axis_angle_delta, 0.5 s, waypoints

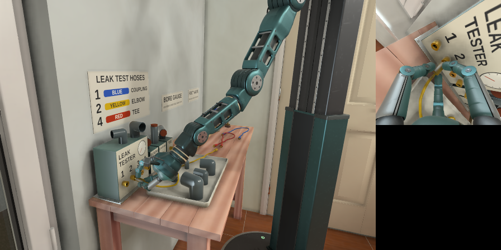R 618 61 856, 65 -48 -59, -28 -87 40, 19, tips 0 -16 152, 16 9 153, -17 10 153. Base. Camera 648 741 1211, -26 -94 -24, -96 26 1

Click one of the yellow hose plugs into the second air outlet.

position: 0.2 -0.3 0.2; rotation: 0.58 0.80 0.14 3.7; gripper: 0.2; thumb: 0.0 0.4 -0.2; index: -0.7 -0.4 -0.3; middle: 0.6 -0.4 -0.3
base: 0.0 0.0 -0.1
